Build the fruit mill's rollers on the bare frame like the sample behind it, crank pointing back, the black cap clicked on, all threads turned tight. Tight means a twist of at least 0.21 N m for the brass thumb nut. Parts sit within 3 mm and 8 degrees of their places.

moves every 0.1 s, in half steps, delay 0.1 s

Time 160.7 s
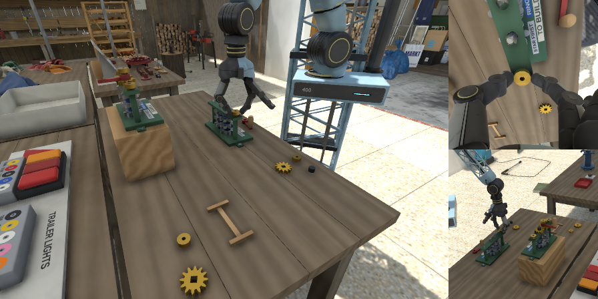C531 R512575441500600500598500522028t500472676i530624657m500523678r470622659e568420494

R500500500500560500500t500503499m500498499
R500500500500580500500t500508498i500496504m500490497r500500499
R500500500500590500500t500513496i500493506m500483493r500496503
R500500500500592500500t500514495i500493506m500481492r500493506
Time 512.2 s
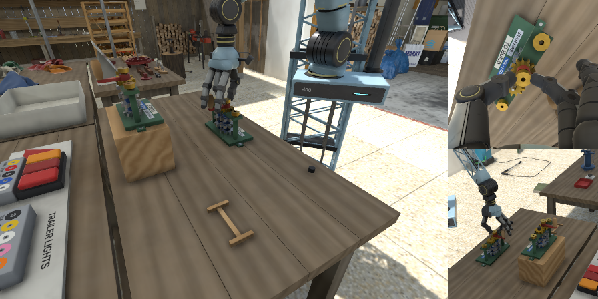C531 R504569455500600500444500417021t500477675i530595676m500521677r470595676e578417488

R500498500500478500500t500499500m500499500
R500498500500456500500m500501500
R500500500500434500500
R502500501500420500500t500500499
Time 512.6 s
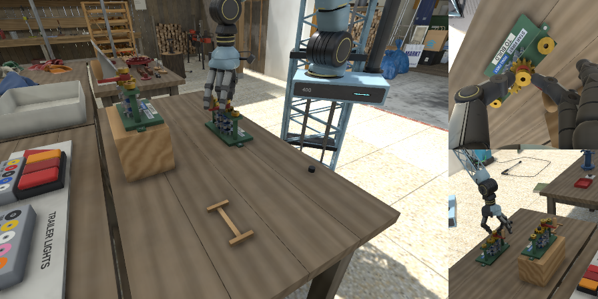C531 R504569455500600500464500407025t500474675i530595676m500523677r470595676e578417489

R502500501500412500500t500498500m500502500
R500500500502412501500t500496499m500503499
R500500500500412500500m500503499
R501500498500412500500t500498500i500505497m500502500r500505497
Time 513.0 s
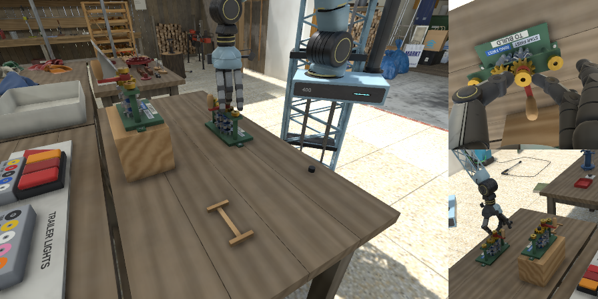C531 R504569455500600500525500403030t500472675i530595676m500525677r470595676e577417491

R500500500500410500500i500517491m500502501r500516491
R500500500500410500500t500499501i500520489m500502501r500520488
R500500500500412500500t500499501i500517489r500519488
R502500501500412500500i500511492r500514490
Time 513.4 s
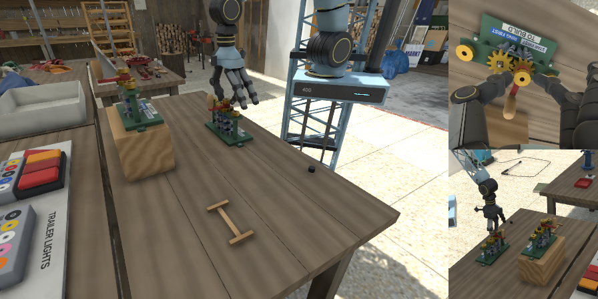C531 R504569455500600500578500437035t500470675i530613667m500528678r470612667e576417493

R502500501500412500500i500509493r500509493
R500500500500412500500i500507494r500505495
R500500500500418500500r500503497
R500500500500446500500
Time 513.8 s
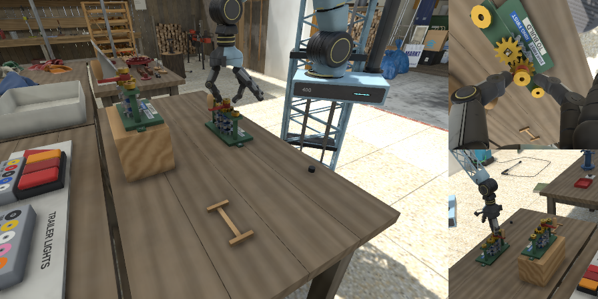C531 R504569455500600500600500496036t500469676i530622659m500528678r470623658e575417495

Ri500502498
hold
Ri500502498
Ri500503497
hold
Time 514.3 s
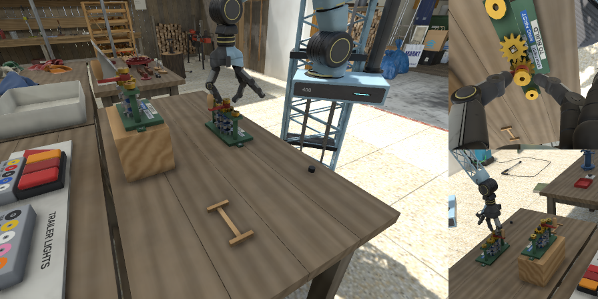C531 R504569455500600500599500512036t500469676i530622659m500528678r470624657e574417496

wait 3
R500500500500502500500t500503500i500502498m500497500r500501500
R500500500500504500500t500505500m500496500
R500500500500504500500m500496500
R500500500500504500500t500505500i500503497m500496500
R502500501500504500500t500499500m500496500
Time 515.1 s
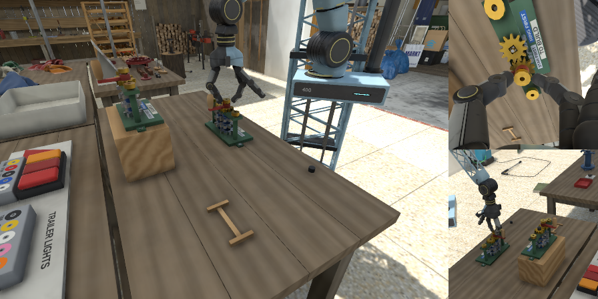C531 R504569455500600500600500510029t500472676i530621660m500525678r470625657e574417496

R502500501500506500500m500496501
R502500501500512500500t500506498m500494498r500499501
R500500500500522500500t500519494i500501499m500478491r500496503
R498500499500548500500t500529488i500497502m500464481r500493506
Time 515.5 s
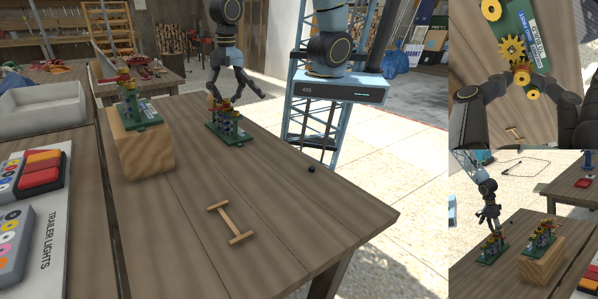C531 R504569455500600500600500505027t500472676i530621661m500522678r470625657e575417496

R500500500500570500500t500532486i500494505m500460477r500493506
R502500501500556500500i500493505m500459477r500492506
R503498503500526500500i500495503m500460478r500492506
Ri500496503r500492506
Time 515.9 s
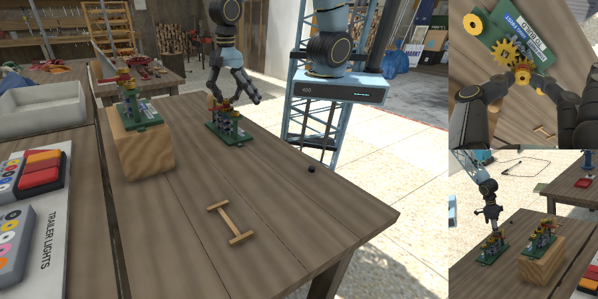C531 R504569455500600500595500468021t500475675i530613667m500519676r470617664e575417494

Ri500493504r500492505
R502498501500504500500r500492505
R502498501500532500500i500497502m500461479
R502498501500564500500i500496502r500494503
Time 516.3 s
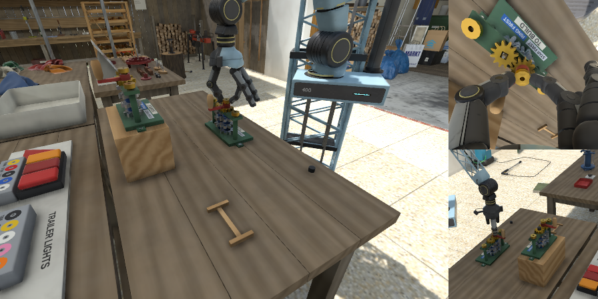C531 R504569455500600500594500465021t500475675i530605672m500519676r470606671e575417494

R502498501500562500500
R502498501500534500500i500497501r500495502
Ri500497501r500495502
Ri500496502r500495502
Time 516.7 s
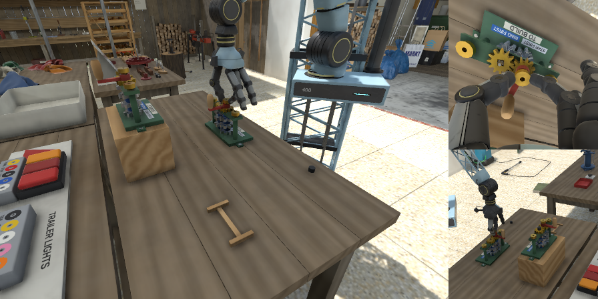C531 R504569455500600500576500435021t500475675i530601674m500520677r470600674e576417493

Rt500528488i500496502m500462480
R502500501t500514495i500499500m500480492r500499500
Rt500499500i500503499m500499500r500503499
Rm500501500r500503499
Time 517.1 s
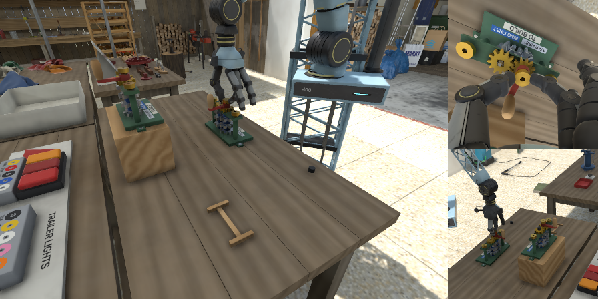C531 R504569455500600500576500435022t500475675i530597675m500520677r470595676e576417493

Ri500502499
R501486498t500500499
R503466497500502500500t500499500m500501500
R518454484500508500500t500496500i500503498m500505500r500503498
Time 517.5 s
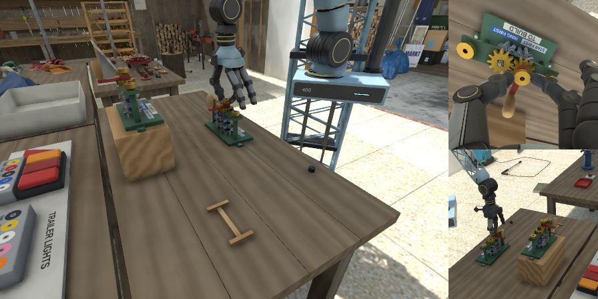C531 R504568455500600500575500434026t500472675i530600674m500522677r470598675e576417493

R541460463500518500500t500495500i500514492m500507500r500514492
R559482441500528500500i500516490m500507500r500516490
R571508431500534500500i500515489m500504501r500516489
R573526430501536498500i500511492r500513490
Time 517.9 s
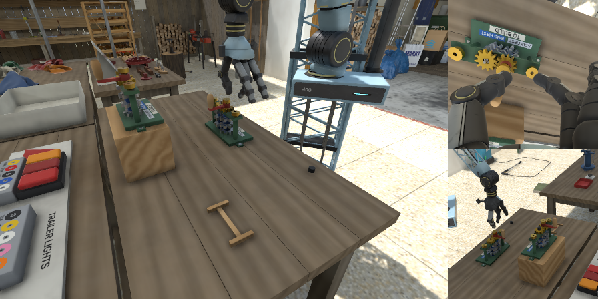C531 R513561447500600500565500424037t500468675i530614666m500529677r470612667e585415495

R576530429501536498500i500509493m500501501r500509493
R578530430500534500500r500506495
R576528429498534499500r500504497
R576528429498536499500i500501499
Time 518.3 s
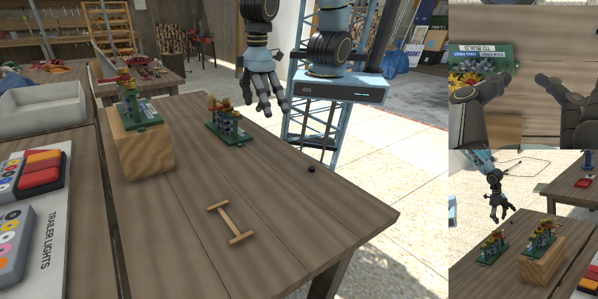C531 R529568432499600501544501410039t500468675i530624658m500530678r470623658e586415489

R573530430498536499500
R576530429498536499500
R576528429498534499500
R576528429498534499500
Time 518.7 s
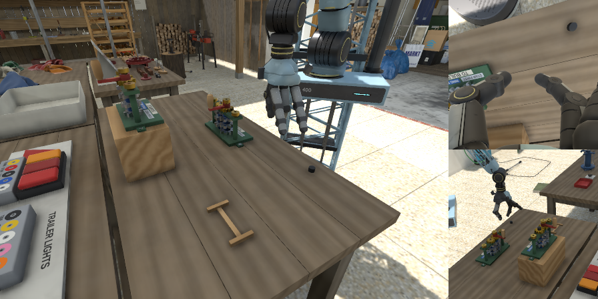C531 R545574417500600500519500402040t500468675i530625657m500530678r470625657e587417482

R576528429498536499500
R573532430498536499500
R573534430498534499500
R565548439498530499500
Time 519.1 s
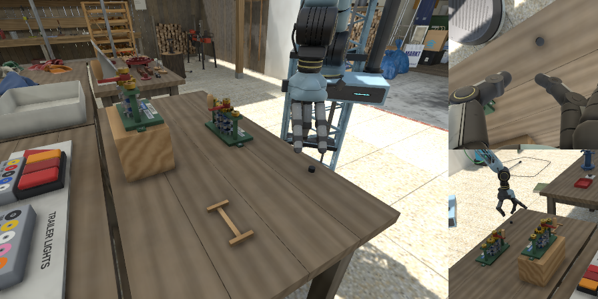C531 R560580403500600500493500400040t500468675i530625657m500530678r470625657e588420471

R553564451498524499500
R533568471500516500500
R516558485
R504536495498502499500
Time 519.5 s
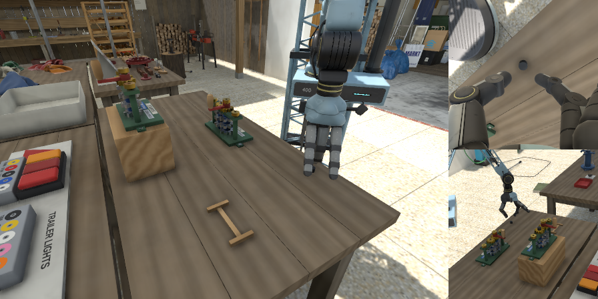C531 R570593394499600501478501402040t500468675i530625657m500530678r470625657e589426455

R500516500
hold
hold
R500502500m500499500
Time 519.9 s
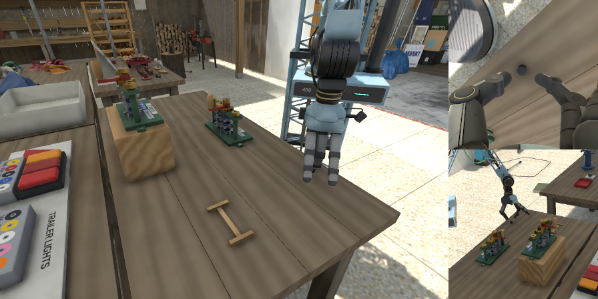C531 R570596394500600500478500403040t500468675i530625657m500530678r470625657e587428451

R499512502t500503501m500497500
R500522504t500502500i500499501m500495499r500499501
R501528503t500510497i500495504m500484495r500496504
R501526503t500502500i500500499m500499500r500499500
